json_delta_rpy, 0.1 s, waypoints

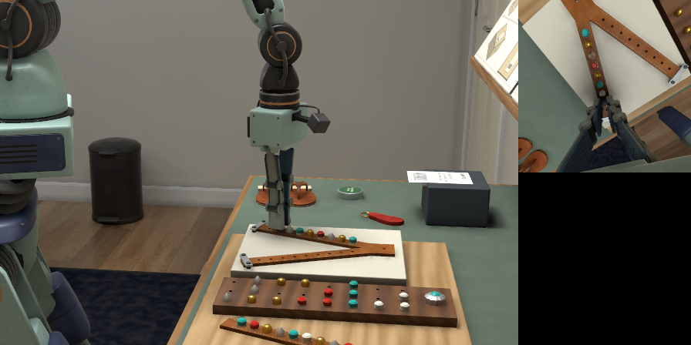R 425 -85 63, 1 0 -100, -64 -77 0, 11. Base. Camera 119 -1340 498, 20 94 -27, 98 -21 0

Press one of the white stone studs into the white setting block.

{"arm": {"position": {"x": 0.2, "y": -0.2, "z": -9.8}, "rotation": {"roll": 0.0, "pitch": -0.1, "yaw": 0.0}, "grip": 0.00}, "base": {"forward": -0.8, "left": 0.8, "turn_left": 0.0}}
